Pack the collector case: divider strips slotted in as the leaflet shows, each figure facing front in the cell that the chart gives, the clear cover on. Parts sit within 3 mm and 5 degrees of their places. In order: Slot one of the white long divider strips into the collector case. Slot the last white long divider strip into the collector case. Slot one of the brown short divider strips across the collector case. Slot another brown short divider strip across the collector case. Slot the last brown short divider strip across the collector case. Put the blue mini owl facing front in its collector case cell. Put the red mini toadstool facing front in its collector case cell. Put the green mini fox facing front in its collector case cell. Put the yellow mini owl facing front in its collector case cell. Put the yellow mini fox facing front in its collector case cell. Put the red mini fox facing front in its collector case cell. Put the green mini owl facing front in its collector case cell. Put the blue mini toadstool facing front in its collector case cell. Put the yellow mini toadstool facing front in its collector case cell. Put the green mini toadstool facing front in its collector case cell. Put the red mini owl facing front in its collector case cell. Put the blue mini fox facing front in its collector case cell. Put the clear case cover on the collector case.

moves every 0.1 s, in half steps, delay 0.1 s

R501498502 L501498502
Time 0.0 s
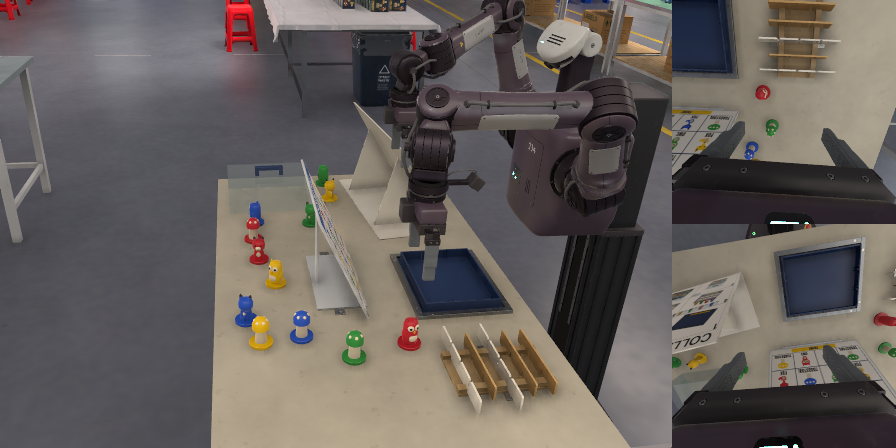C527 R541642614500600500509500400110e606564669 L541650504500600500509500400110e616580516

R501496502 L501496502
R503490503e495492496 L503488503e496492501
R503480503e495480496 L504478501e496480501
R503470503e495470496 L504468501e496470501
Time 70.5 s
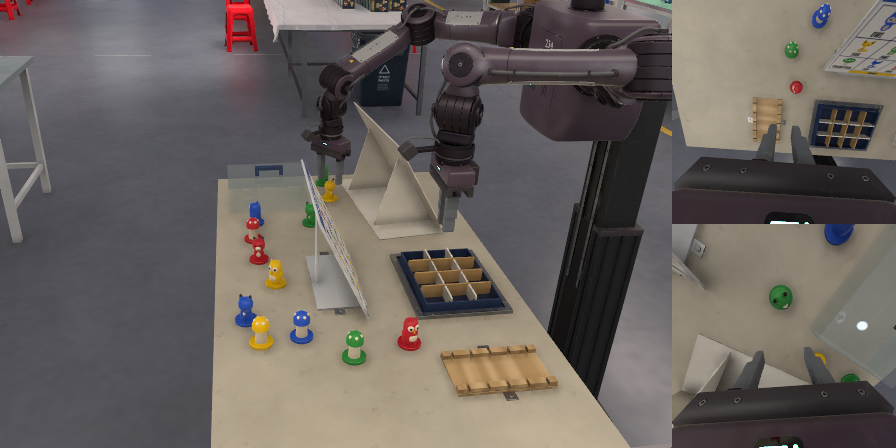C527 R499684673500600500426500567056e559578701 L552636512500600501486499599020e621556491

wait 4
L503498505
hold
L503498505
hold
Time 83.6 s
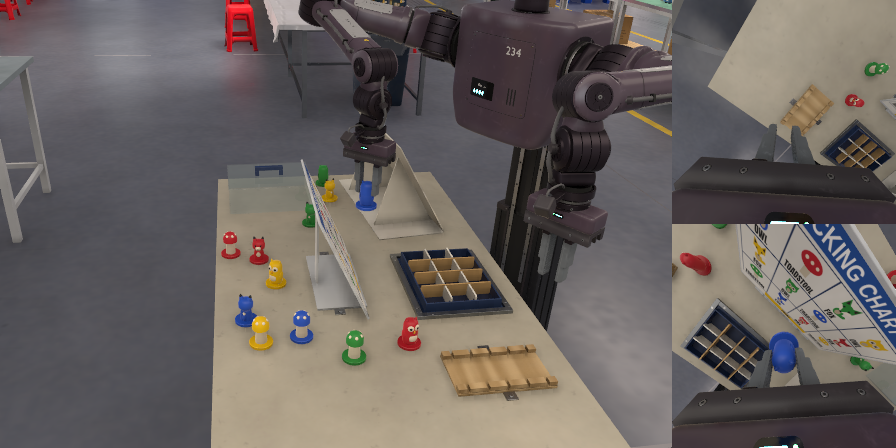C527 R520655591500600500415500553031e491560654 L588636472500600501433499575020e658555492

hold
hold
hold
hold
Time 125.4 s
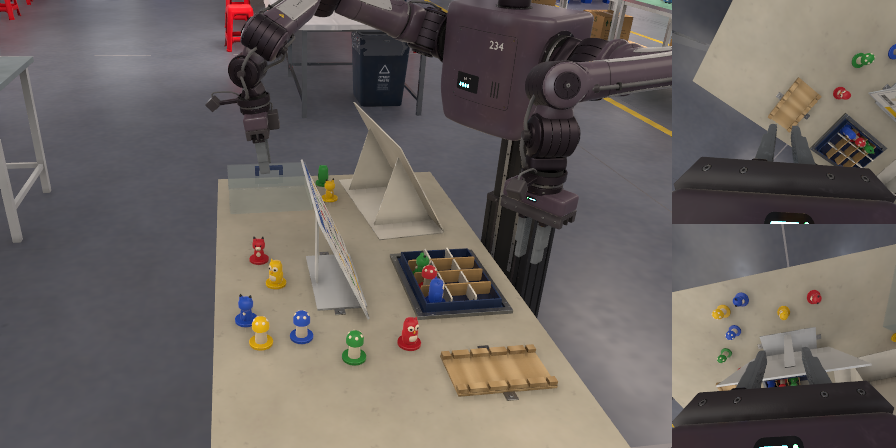C527 R464636579514599500495501600050e493551642 L583636486500600501434500575020e654556505

R500532503
R498552504500502497500
R500578506 L498498504
R501598504500502497500
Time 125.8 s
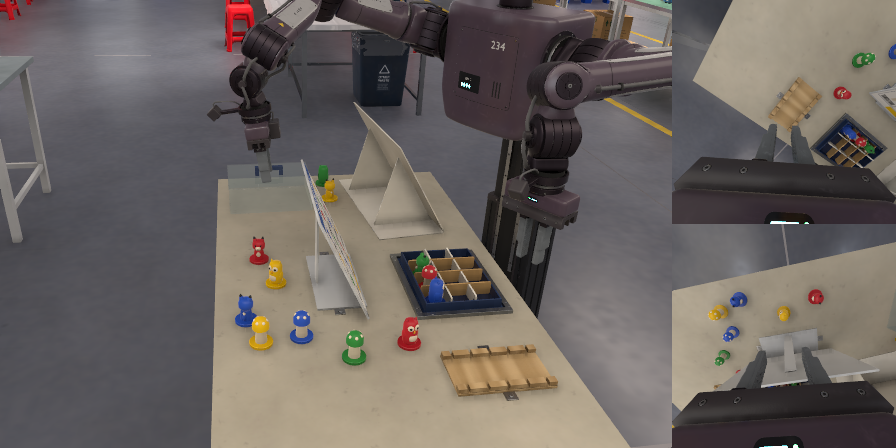C527 R464643578515599500496500600050e492555641 L583637486500600501434499575020e653556505

R505614503499502496500
R504620502499504496500
R503612503500504497500
R504596505500502497500
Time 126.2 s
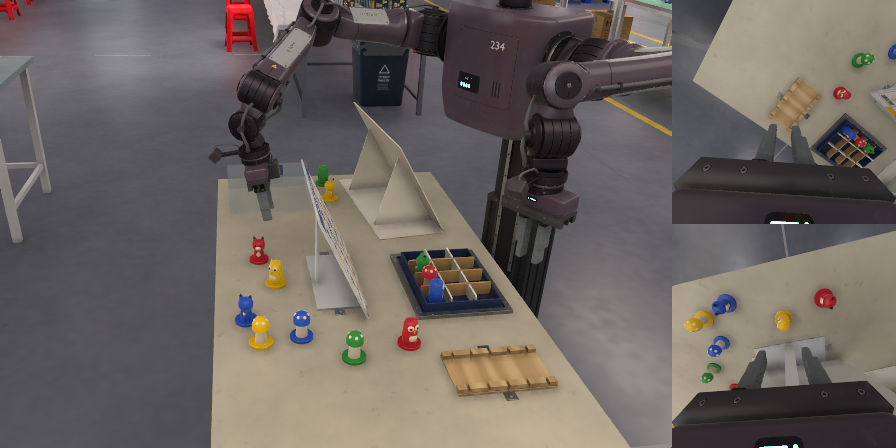C527 R464667578519598500498500600050e490569637 L583636486500600501434499575020e653556505

R507570505
R507544505
R504520505
R504506505
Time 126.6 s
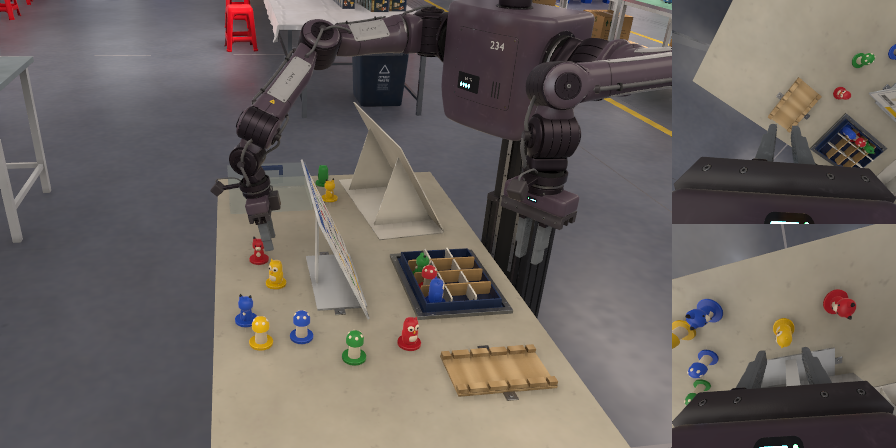C527 R465684578520598500498500600050e492580633 L583637486500600501434499575020e653556505

R503498503499502498500
hold
R501498504500500500500
hold
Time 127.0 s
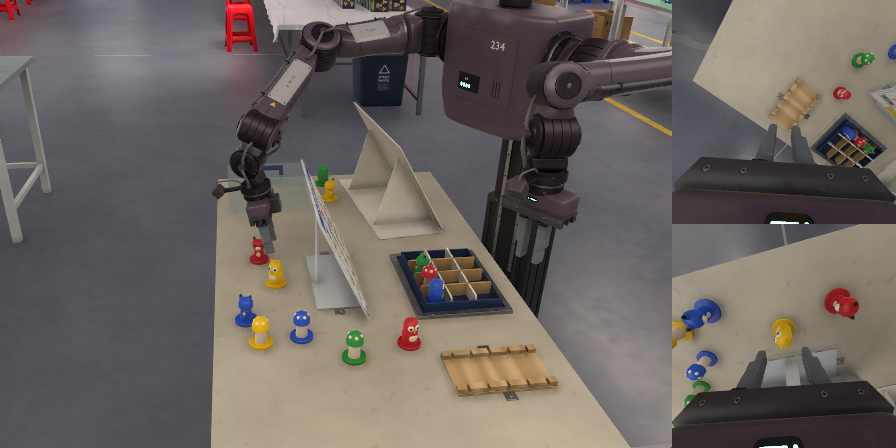C527 R465685579521598500499500600050e492581633 L583637486500600501434499575020e653556505

hold
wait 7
R504502505
R504508505
R504516505
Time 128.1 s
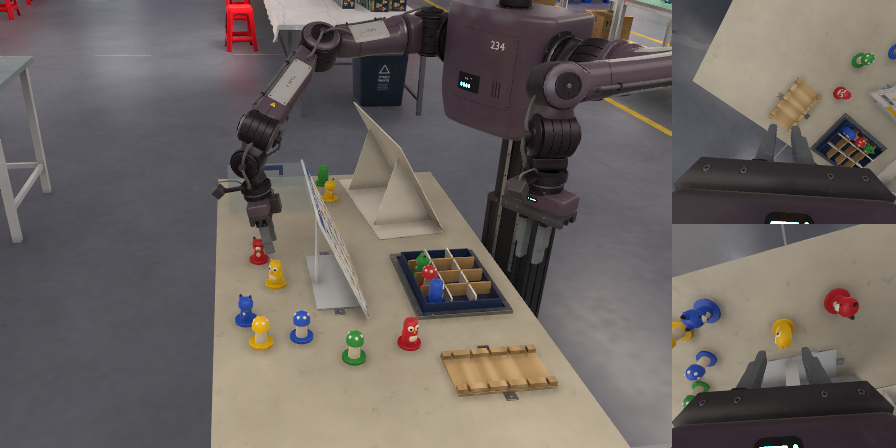C527 R466686579521598500499500600050e492581633 L583637486500600501434499575020e653556505

R505526503
R508536503
R510542502
R510542505
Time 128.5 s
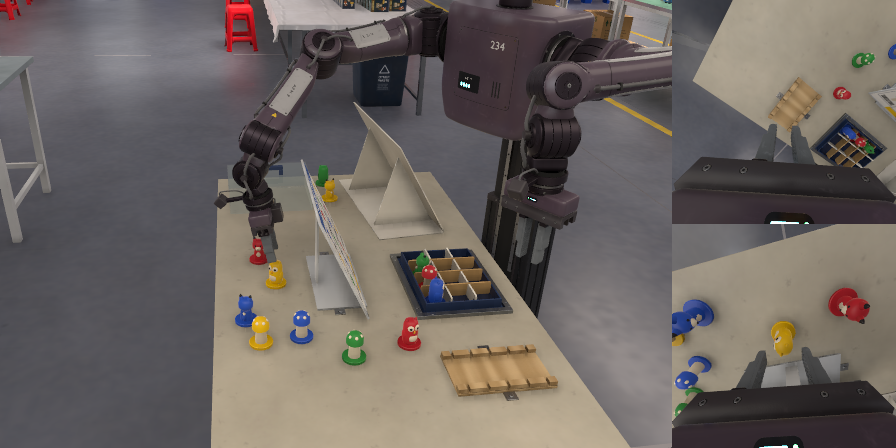C527 R467693579521598500499500600050e493584632 L583637486500600501434499575020e653556505

R510538505
R508532503
R508524503500500500475
R505514503
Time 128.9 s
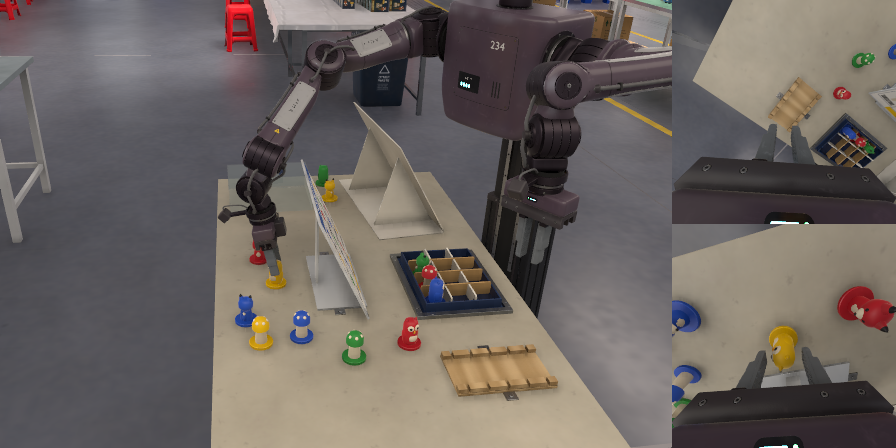C527 R468701579521598500499500600050e495591629 L583637486500600501434499575020e653556505

R503506503
hold
R502500506
hold
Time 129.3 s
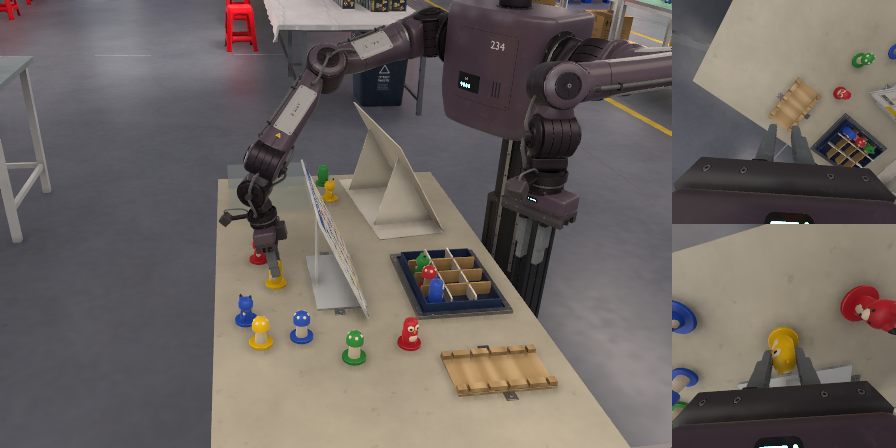C527 R468702579521598500499500600032e496592628 L583637486500600501434499575020e653556505

hold
hold
R501500504500500500490
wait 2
R503496503
R503488503500498500500
R501468504498494501500
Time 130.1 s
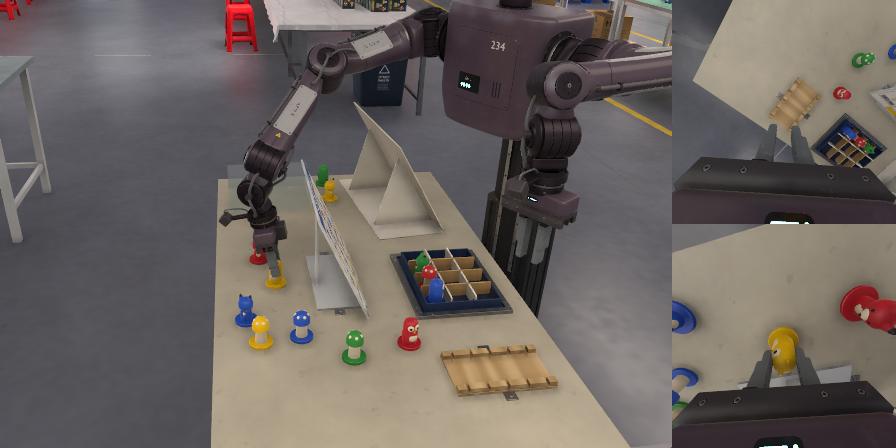C527 R469702579521598500499500600032e495592628 L583637486500600501434499575020e653556505

R501444504497488503500
R501418504497478503500
R501396504497470503500
R501380504495466504500
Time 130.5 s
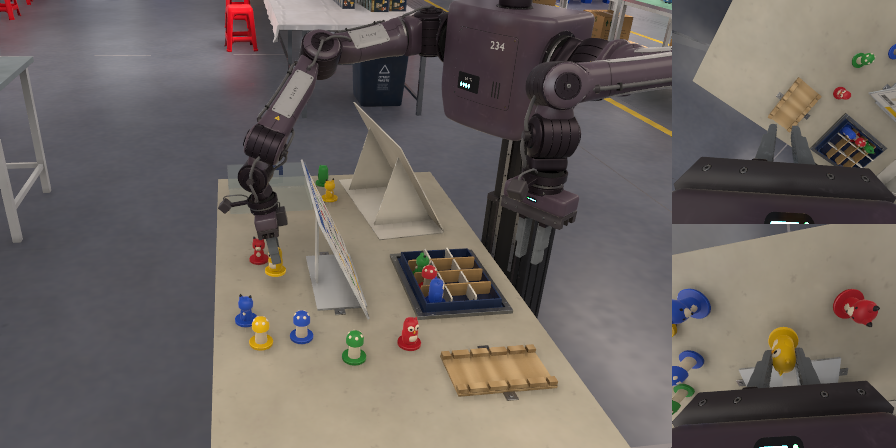C527 R468691579519598501489501599032e492583633 L583637486500600501434499575020e653556505

R502374506495462504500
R504372507498458504500
R508372506498456504500
R521378509498452504500
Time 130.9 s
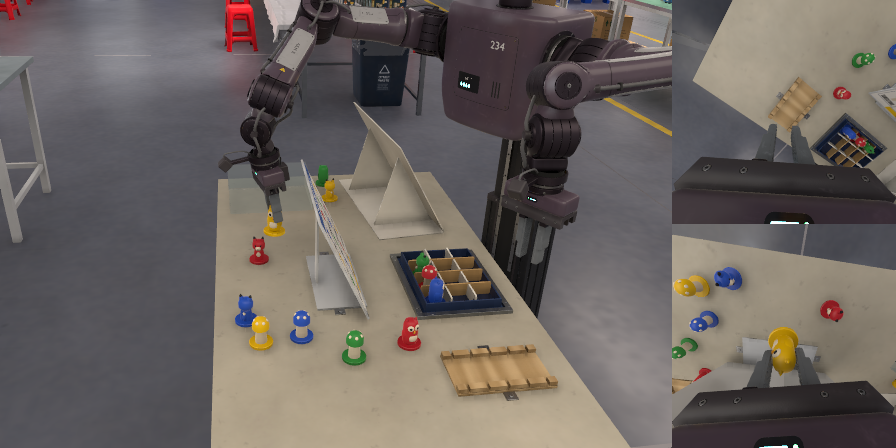C527 R468663579515599503460503592032e490564640 L583636486500600501434499575020e653556505

R539388514498448504500
R564412522498444504500
R584438528500444506500
R601470532501446504500
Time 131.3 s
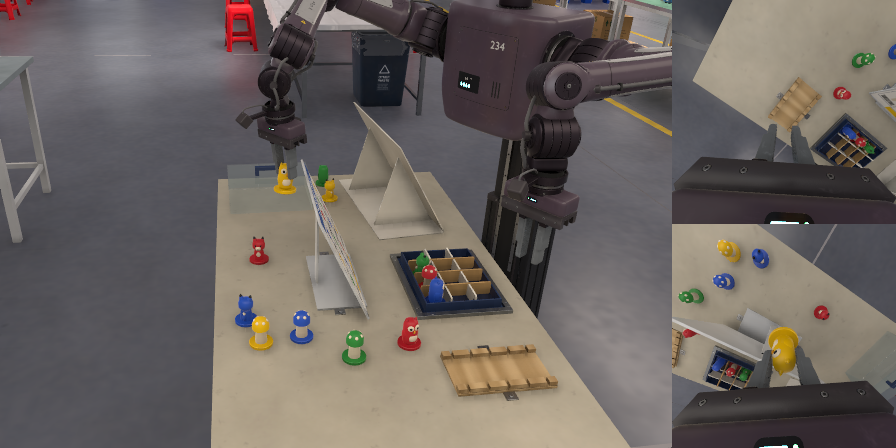C527 R477639581509599506427503569032e493547646 L583637486500600501434499575020e653556505

R612498533501448502500e509476516
R617520534501452502500
R618530533501456502500
R619538535504458502500
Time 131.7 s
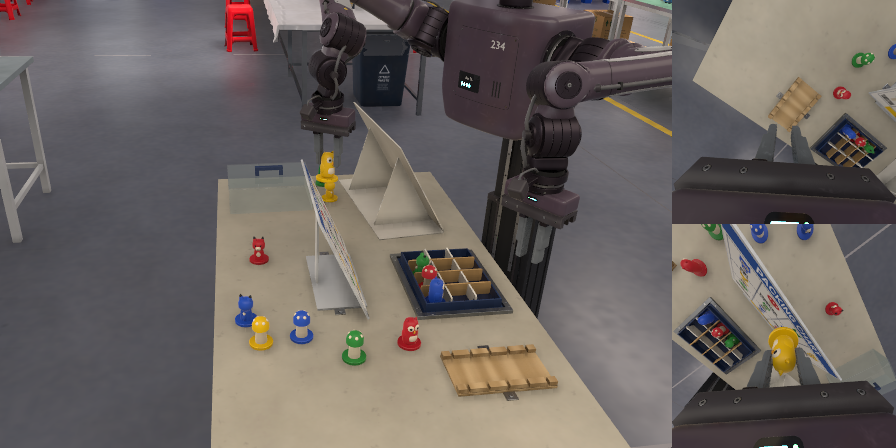C527 R501637588502600509406499534032e495541652 L583636486500600501434499575020e653555505

R619542535504458502500
R615546533503458500500e510508444
R611552531504458499500e516512426
R603564530506456500500
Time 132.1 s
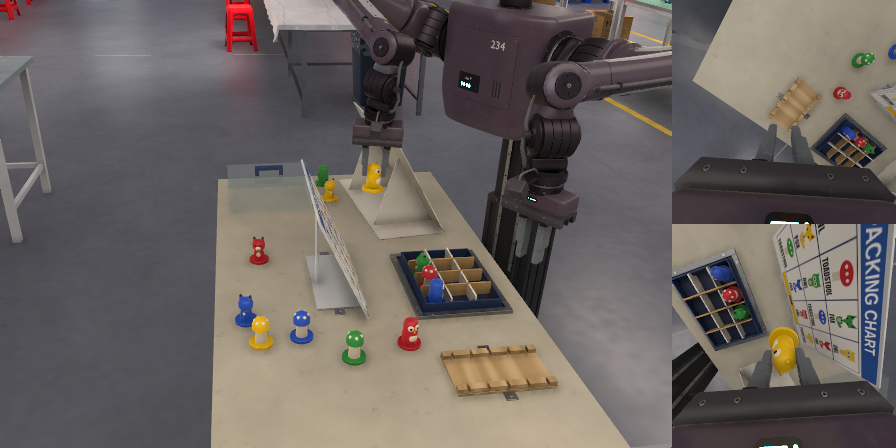C527 R527647595497599511400497502032e496542644 L583637486500600501434499575020e653556505

R593578528506454500500
R576592524507452499500
R559602520507454499500
R540604516504458499500
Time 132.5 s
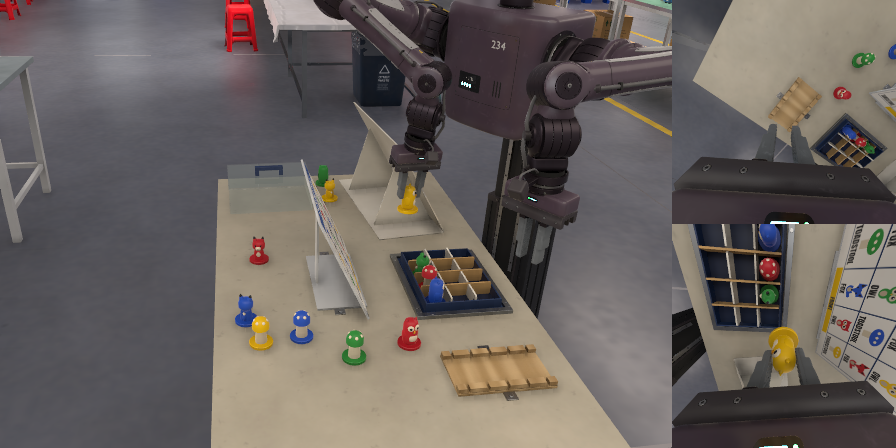C527 R548664601492599515406497466032e503551621 L583637486500600501434499575020e653555505

R526596509504464499500e540566436
R514576507504474499500e532552457
R505552506503484500500e508548482
R501528504500492500500e494536500
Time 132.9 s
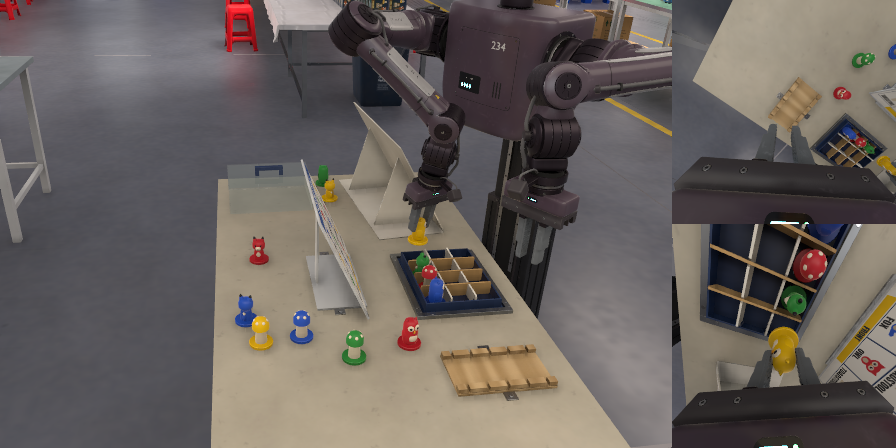C527 R554685603488598517419500442032e511566606 L583637486500600501434499575020e653556505

R500512503e490522506
Re494514505
hold
hold
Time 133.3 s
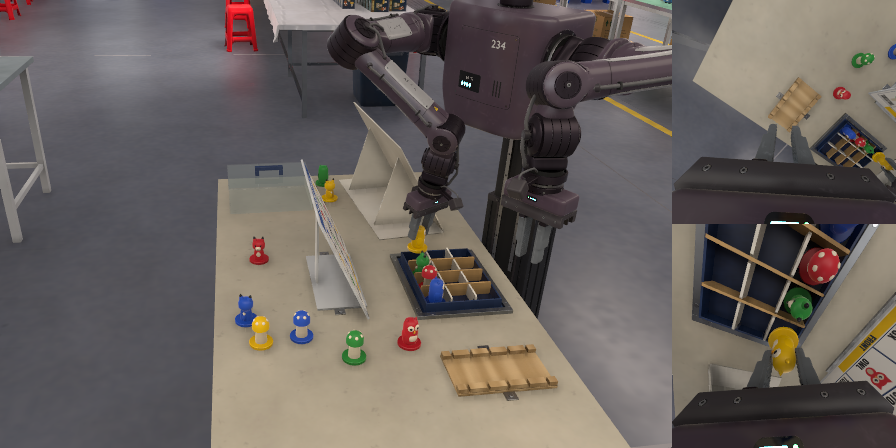C527 R554689603487598517421500439032e510572606 L583636486500600501434500575020e653555505

hold
R500500503
hold
hold
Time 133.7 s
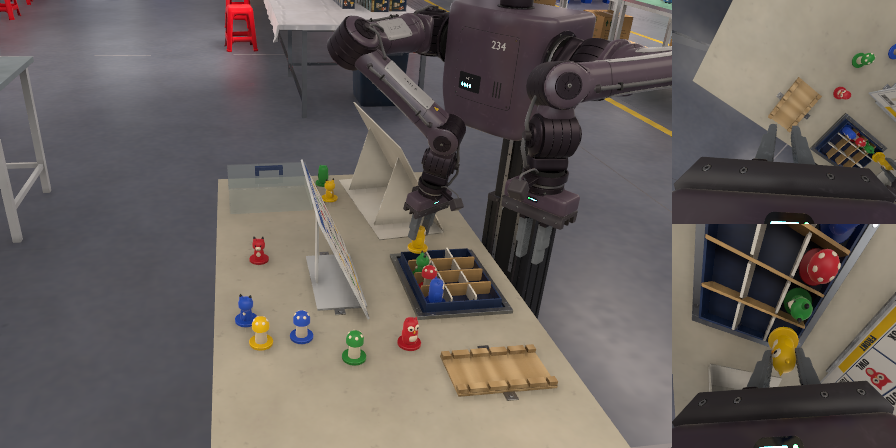C527 R554690603487598517421500439032e510573606 L583636486500600501434499575020e653555505

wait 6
R498500501
hold
hold
hold
R500502503
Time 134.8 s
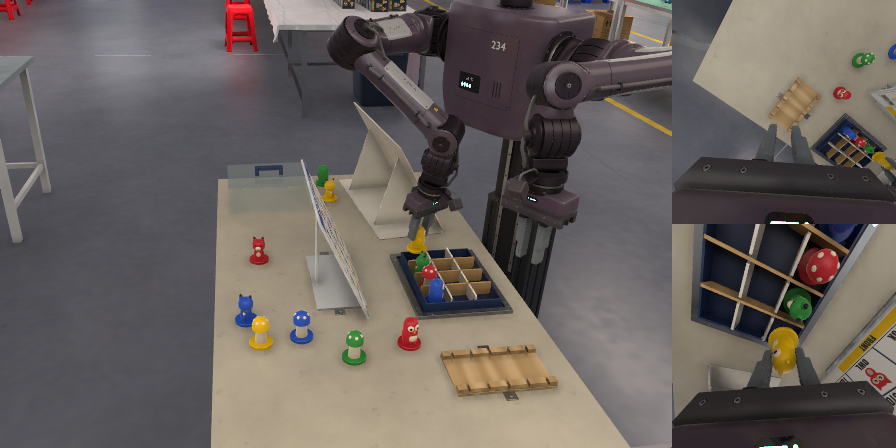C527 R554690603487598517421500439032e510573607 L583637486500600501434499575020e653555505

R500508503
R501516502e496524501
R501524502e491538508
R500532503e497540505
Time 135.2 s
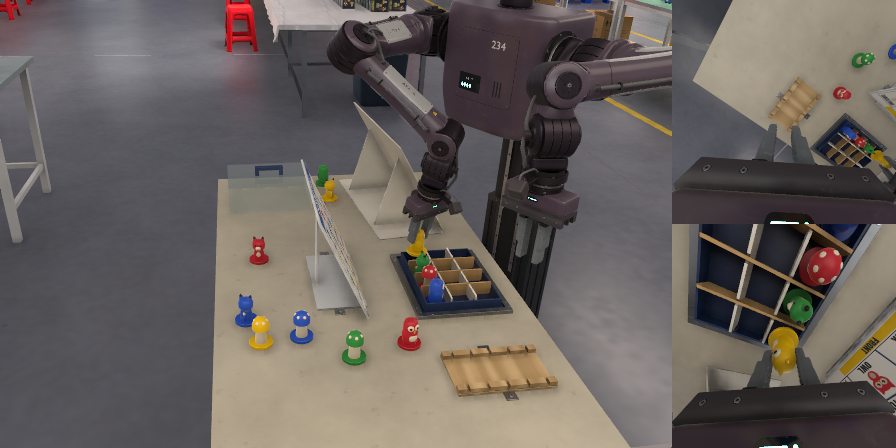C527 R554692603488598517421500439032e510575607 L583636486500600501434499575020e653555505

R500534503498500501500
R500530503
R500526503e495528507
R501516502e492530512
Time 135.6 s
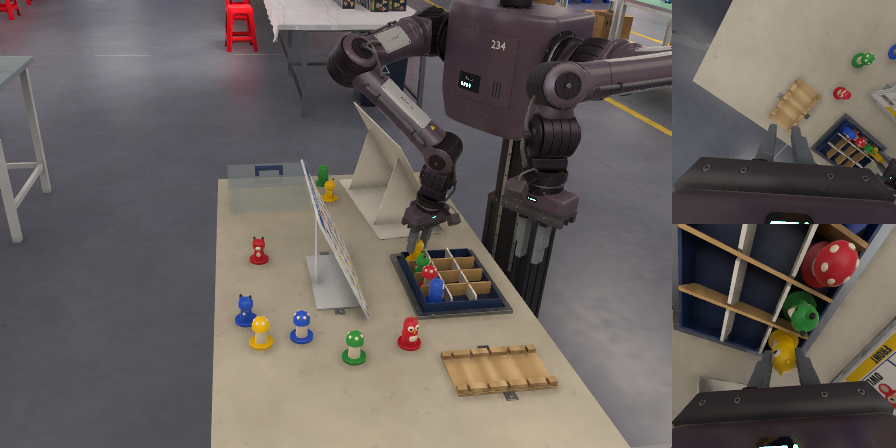C527 R554700603487598516421500439032e510582607 L583637486500600501434499575020e653555505

R501508504e492524512
R500504503e497510505
hold
hold
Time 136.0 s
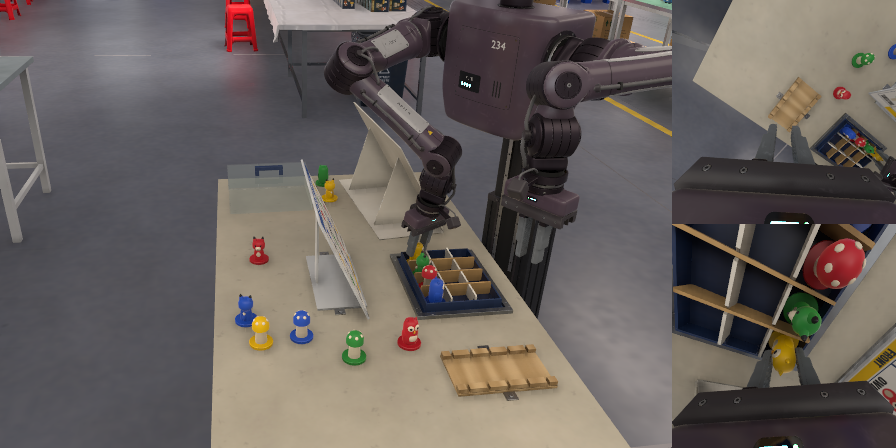C527 R554701603487598516421500439032e509587609 L583636486500600501434499575020e653555505

hold
R500500503
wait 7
R500500503500500500511
hold
hold
hold
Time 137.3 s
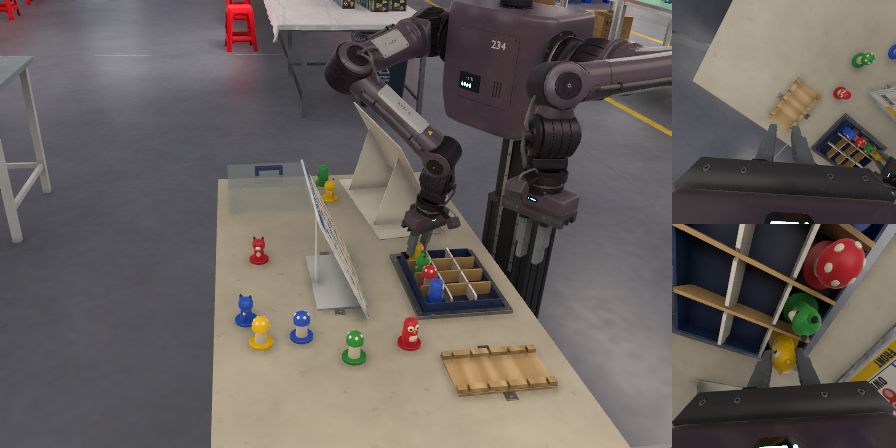C527 R554701603487598516421500439032e509587609 L583636486500600501434499575020e653555505

hold
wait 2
R501498502
R500496503
R500484503
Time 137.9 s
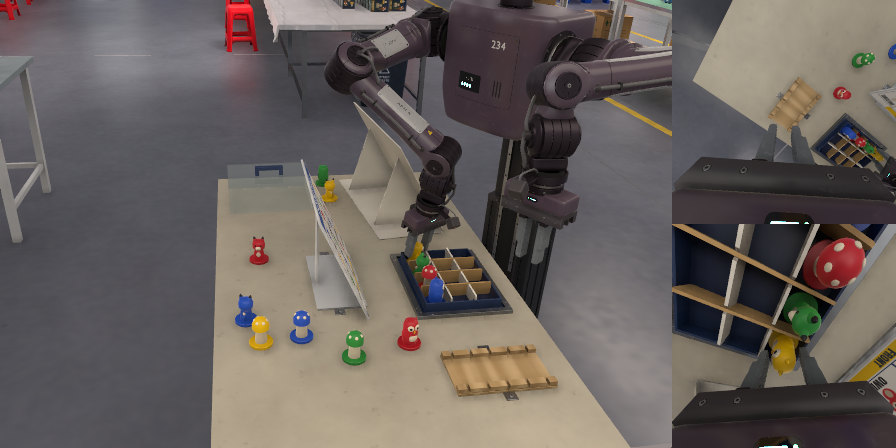C527 R554701603487598516421500439043e509587609 L583636486500600501434499575020e653555505

R500466503500500500513
R497444503499502498500
R491422505497506500500
R476412512496510501500
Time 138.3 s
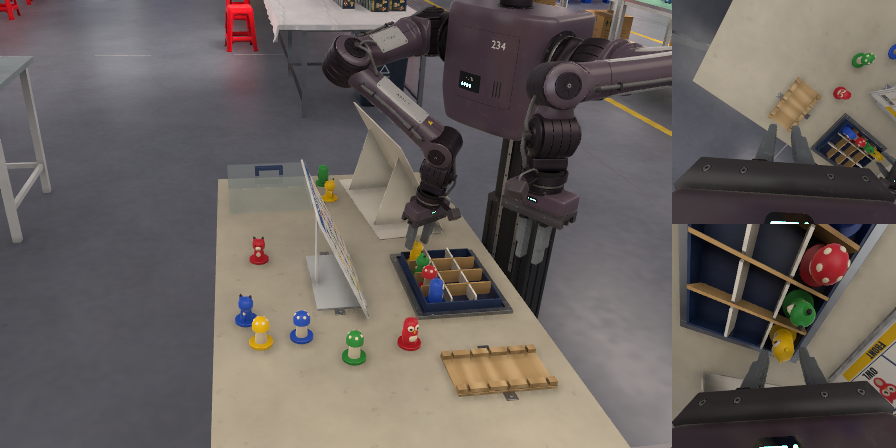C527 R554694603488598516420500440043e506582610 L583637486500600501434499575020e653555505

R459410517494512500500
R436424526496514498500
R414444535496516498500
R400466544494516500500
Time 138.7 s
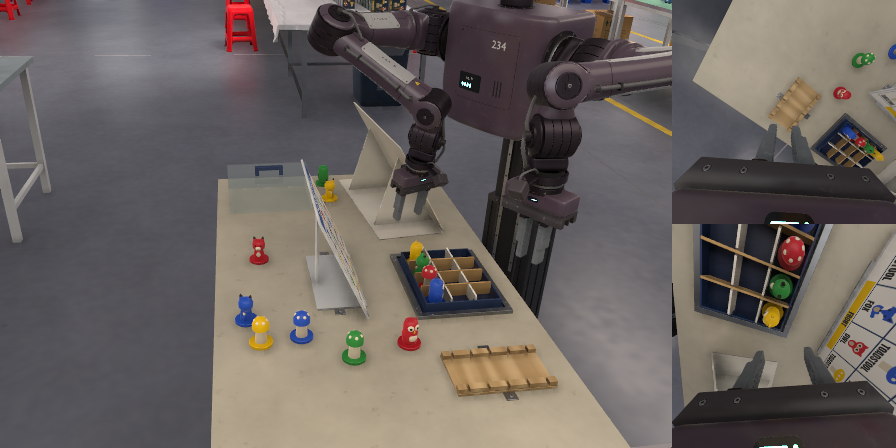C527 R544675606489598514415498447056e497567624 L583637486500600501434499575020e653555505

R394486554494516500500
R396498566496514498500
R402504576496514498500e491492658
R417508590494516500500e511502657
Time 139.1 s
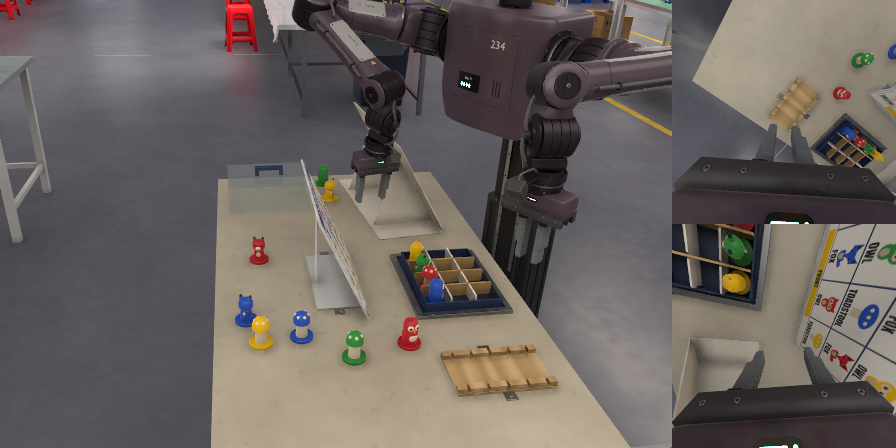C527 R521671617492599511409497458056e487561656 L583636486500600501434499575020e653555505

R431508601494516500500e530516667
R451508603494514500500e549532664
R468508598496512498500e564546645
R479506592497510500500e582568635
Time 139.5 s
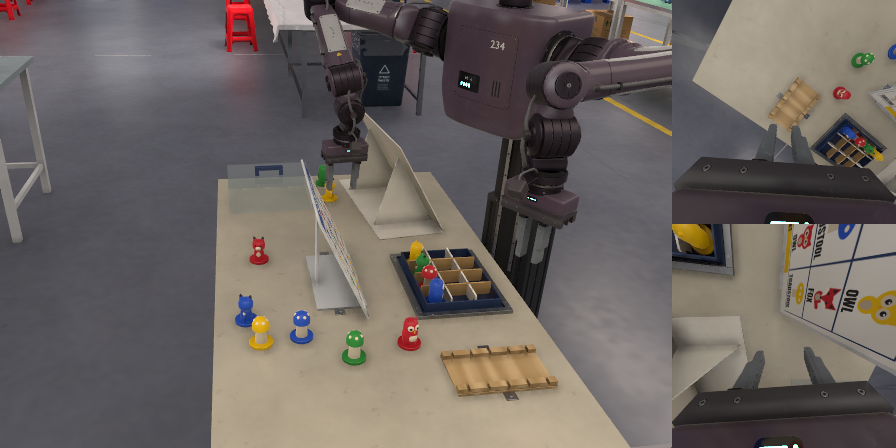C527 R505673638494600507405497468056e494564694 L583636486500600501434499575020e653555505

R486504585497510500500e601586624
R491506584499510498500e611584602
R493506587499508498500e612558575
R494506603499510498500e620524566
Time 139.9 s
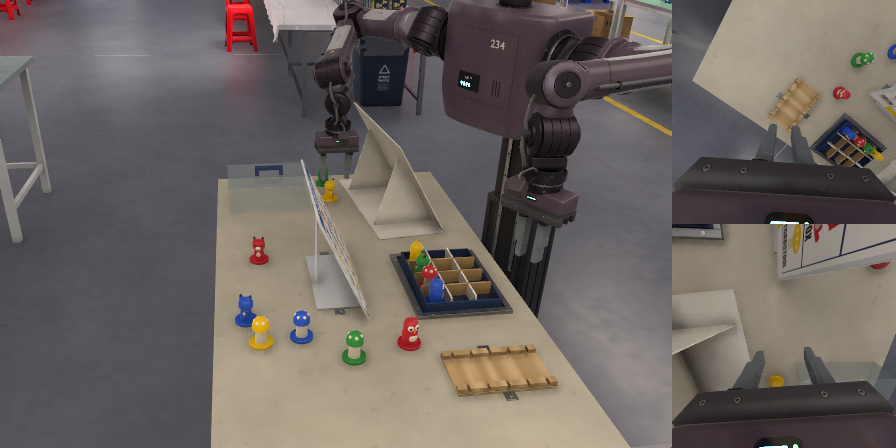C527 R502674657496600504403498476056e517582722 L583636486500600501434499575020e653555505

R492508620499514498500e621492555
R493510624499514498500e605466539
R495512620497512500500e582450522
R492520602497512500500
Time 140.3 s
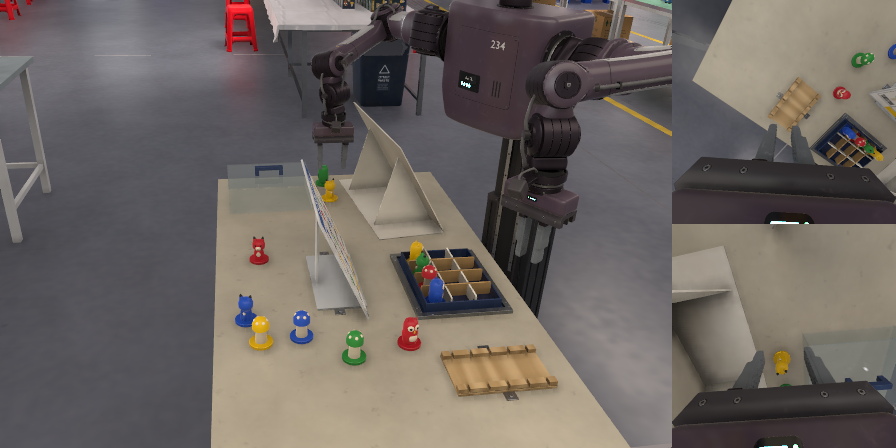C527 R500676682499600502401499485056e544582735 L583636486500600501434499575020e653555505

R494528582499510498500
R497528552499508498500
R499526530499506498500
R502520514
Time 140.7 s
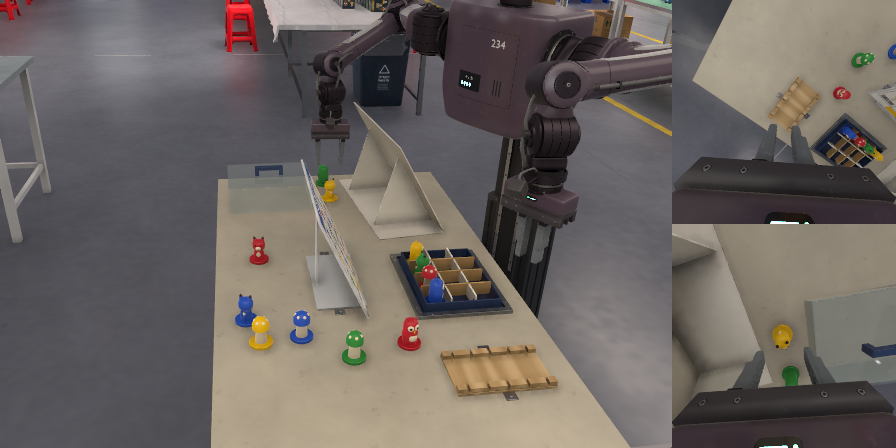C527 R499682700500600501400500493056e552577737 L583636486500600501434500575020e652555505

R502510506500502500500
hold
R503500500
hold
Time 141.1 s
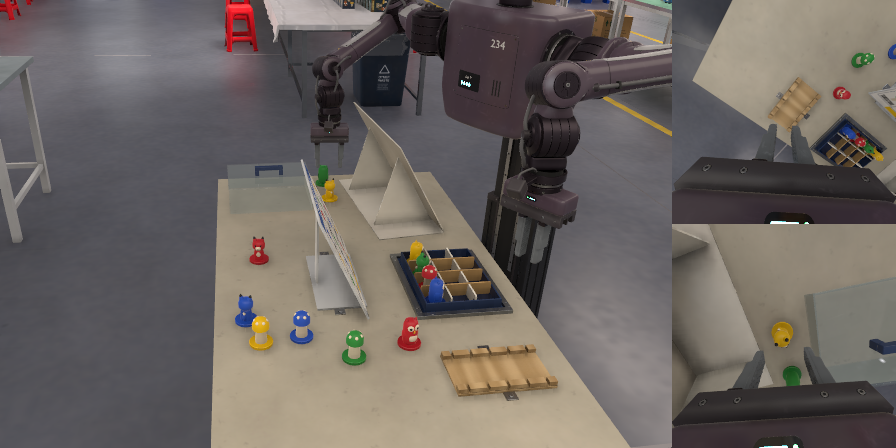C527 R498685702501600500400501494056e552577736 L583636486500600501434500575020e653555505

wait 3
R503498500
R504498499e507510502
Re503508500
hold
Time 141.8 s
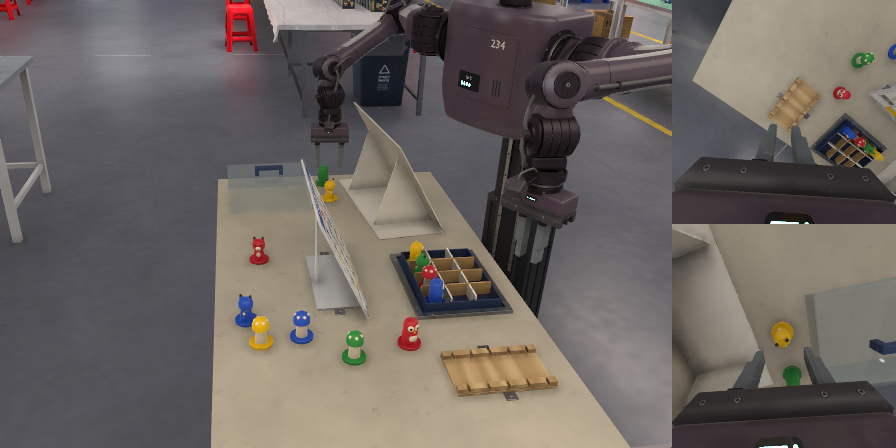C527 R499685702500600500400501494056e552578737 L583636486500600501434500575020e653555505

hold
hold
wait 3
R503502500
R503510500
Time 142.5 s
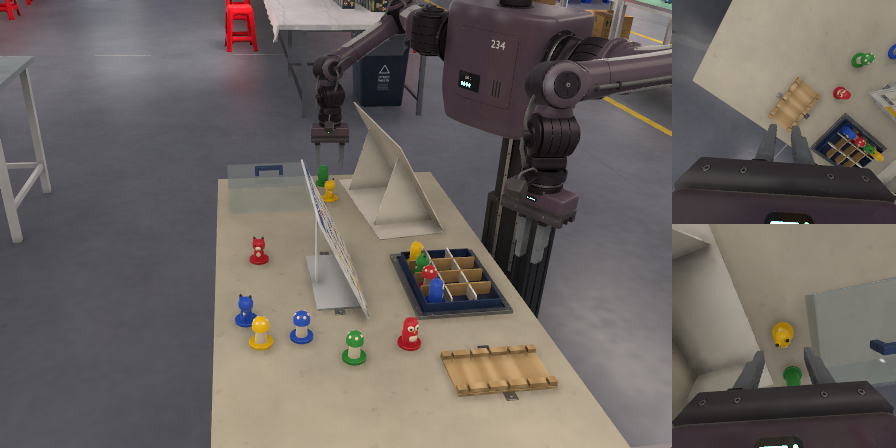C527 R499685702501600500400501494056e552578736 L583636486500600501434500575020e653555505

R503524500e480494499
R504538499498500501500e466484495
R504552499e452480491
R506558500500500500469e437482485
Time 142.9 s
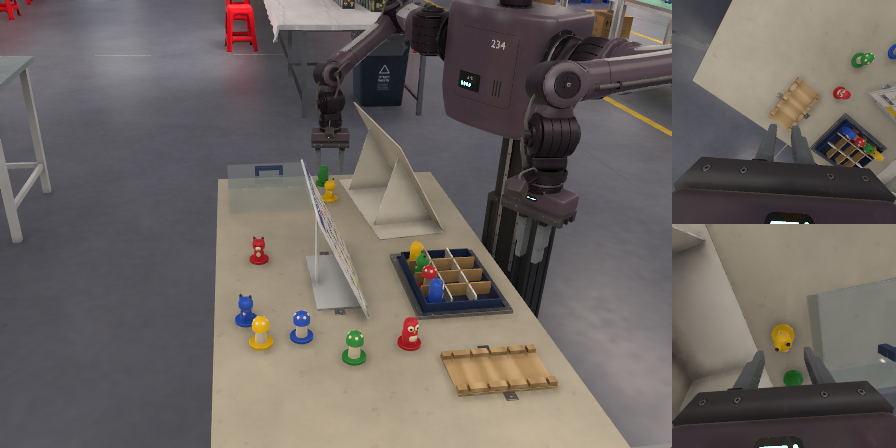C527 R499690701500600500400500494056e548576736 L583636486500600501434500575020e653555505

R503550500e442488484
R503536500e452490484
R501520502e470492489
R503508500e485498495
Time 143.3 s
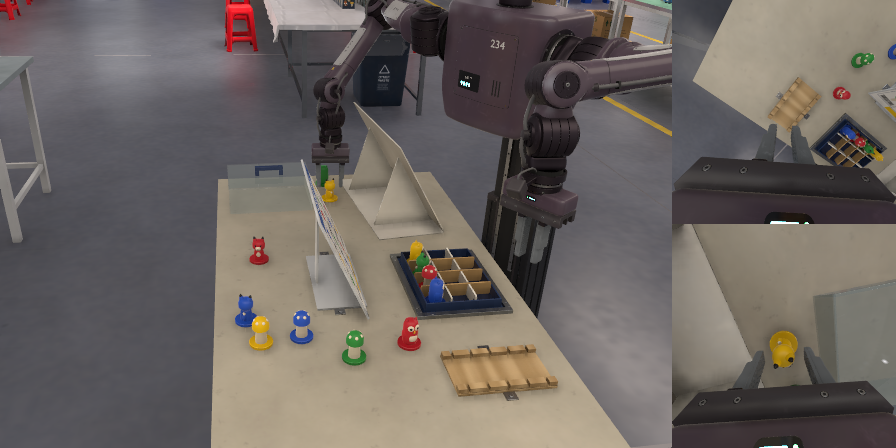C527 R499701701500600500400500494056e536574733 L583636486500600500434500575020e653555505

Re492498497
R503500500
hold
hold
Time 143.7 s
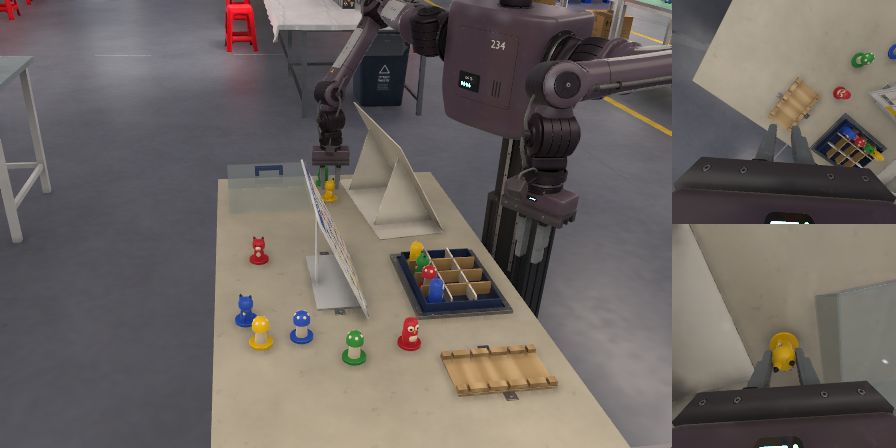C527 R500702701500600500400500494031e534573732 L583636486500600501434500575020e653555505

R501500502498500501490
hold
R501500502501500502500
hold
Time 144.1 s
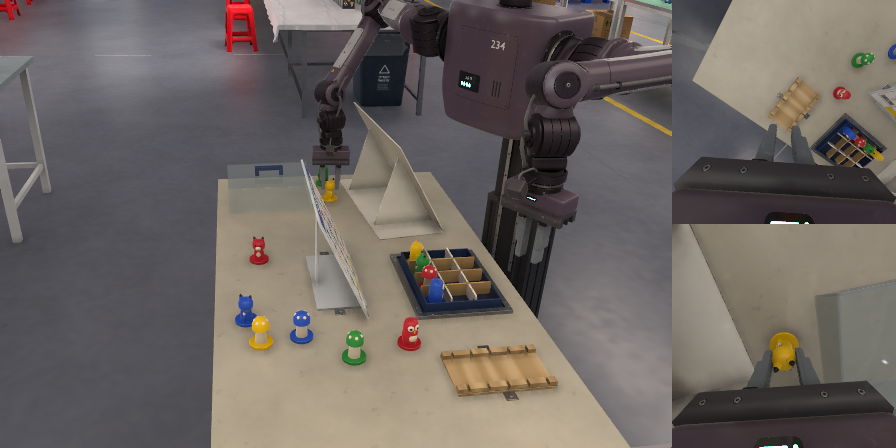C527 R500702701500600499400500495031e534573732 L583636486500600501434500575020e653555505

hold
R501496502
R502490499e499490498
R503472497500506500500e507482502
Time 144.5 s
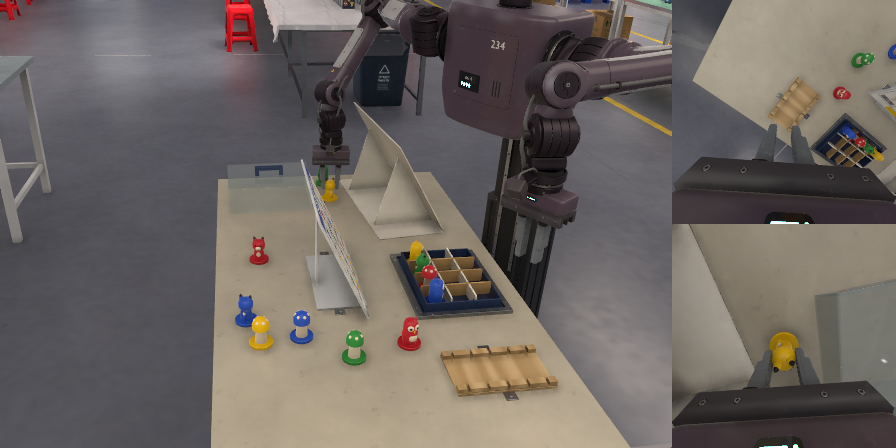C527 R499702701499600500400499494031e534573732 L583636486500600501434500575020e653555505

R503452492500512500500
R506432476500520500500
R511420461500530500500
R515420437500536500500
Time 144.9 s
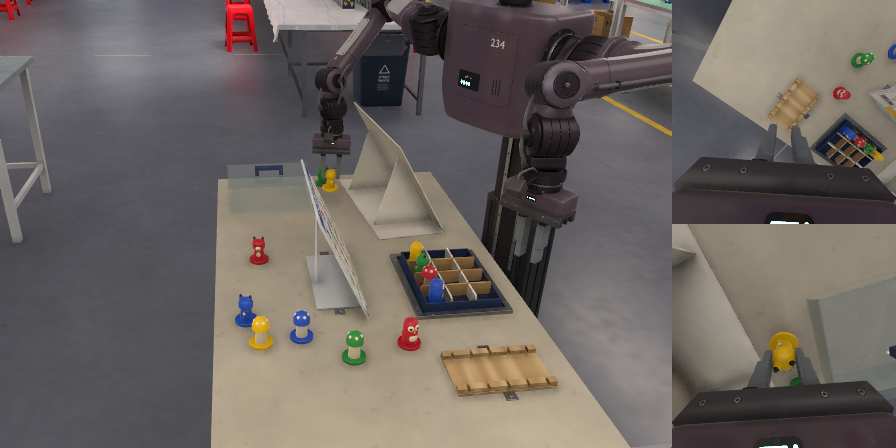C527 R500690698500600500400500507031e539569734 L583636486500600500434500575020e653555505

R516432415499538498500e497512500
R521454395499538498500e464526492
R524472384500538500500e425528477
R529486380500536500500e401532464
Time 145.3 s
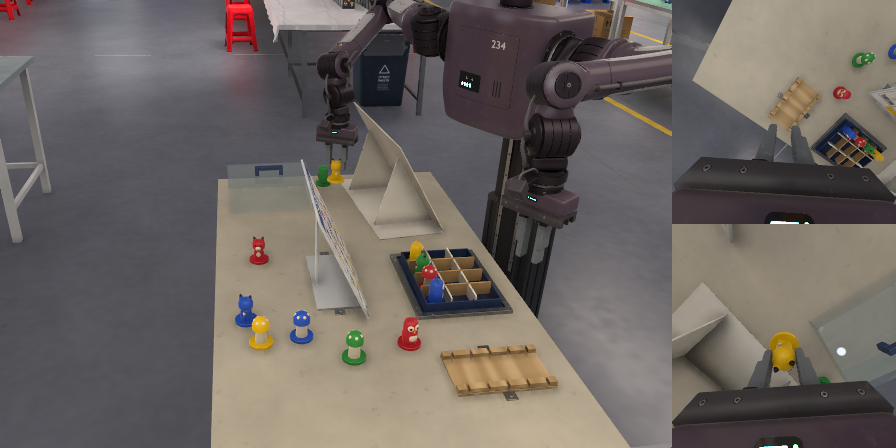C527 R504677677500600500406500535031e540570734 L583636486500600501434500575020e653555505

R536494379500536500500
R542496380500536500500
R547496383499536498500
R554494385499536498500
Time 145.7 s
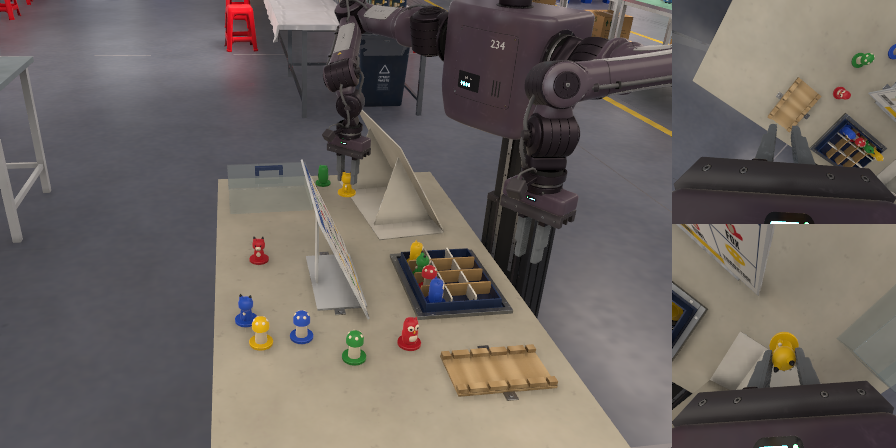C527 R512676650500600500419500559031e515577721 L583636486500600501434500575020e653555505

R561496387500534500500e390530354
R566496390498534501500e410524334
R569494393498536501500e432512323
R576494395499536498500e455488309
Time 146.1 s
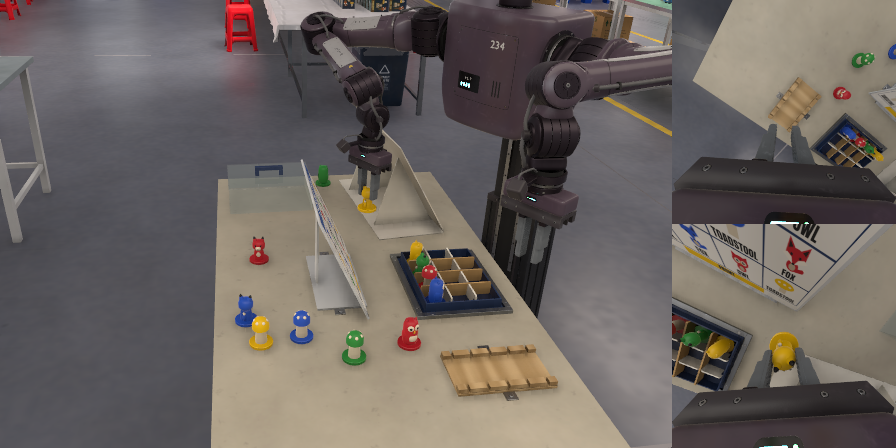C527 R526675626499600500437500578031e492584690 L583636486500600501434500575020e653555505

R579496398499534498500e482464302
R580496400500534500500e510462306
R581494401500534500500e533470327
R581494401499534498500e550474349
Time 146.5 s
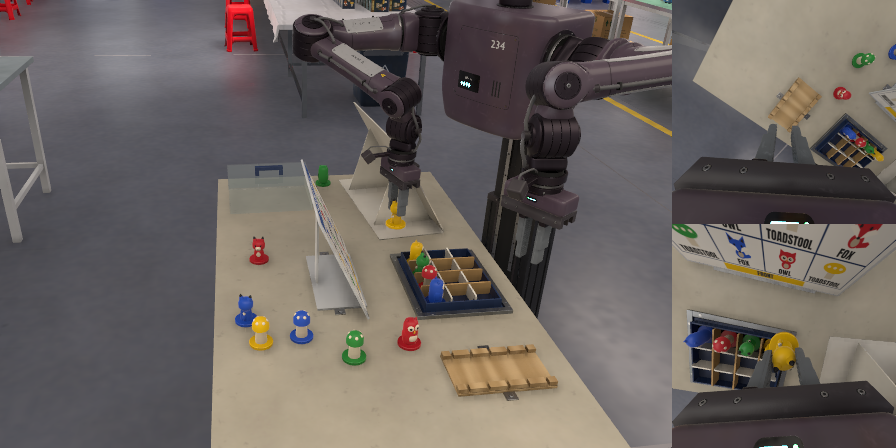C527 R543674602499600501460499592031e487579647 L583637486500600501434500575020e653555505

R580496402499534498500e561486371
R578498404499534498500e566504390
R579500405499534498500e574500402
R570512413497534500500e576506414
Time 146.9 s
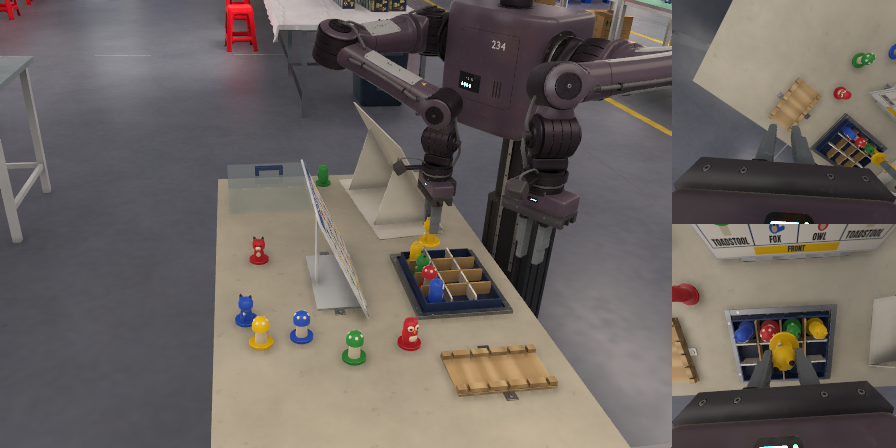C527 R560674580500600501485499599031e501576617 L583637486500600501434500575020e653555505

R563528422497534500500e573526432
R550544441499534498500
R534554457497530500500e548556470
R517552477498520501500e529552485
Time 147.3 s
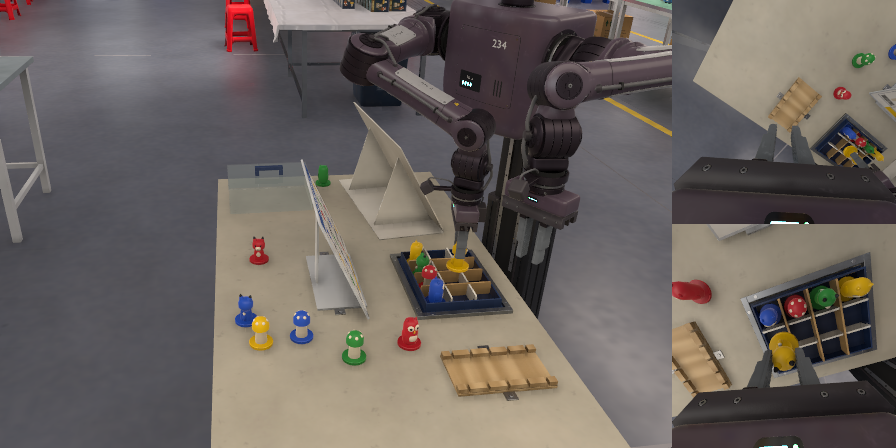C527 R573681564500600500511500599031e516580602 L583637486500600501434499575020e653555505

R506542492500512500500e516534494
R503524500499508498500
R501510502
hold
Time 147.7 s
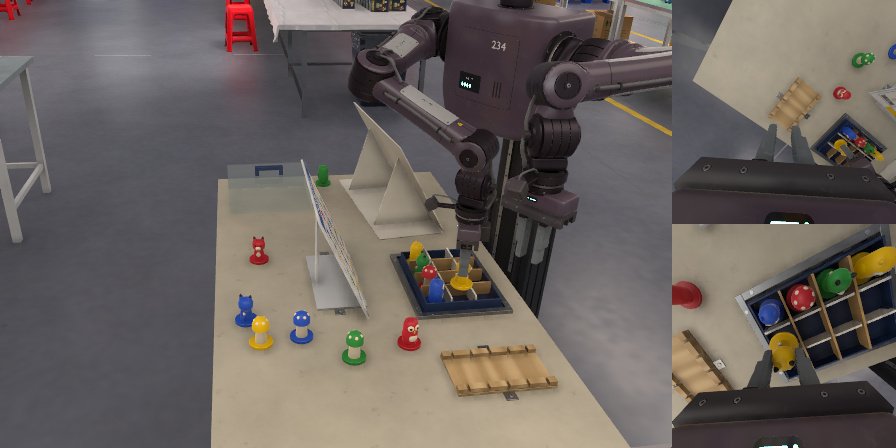C527 R575689561500600500520500598031e521588600 L583636486500600501434499575020e653555505

R501500504
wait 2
R500498503
hold
R498498504
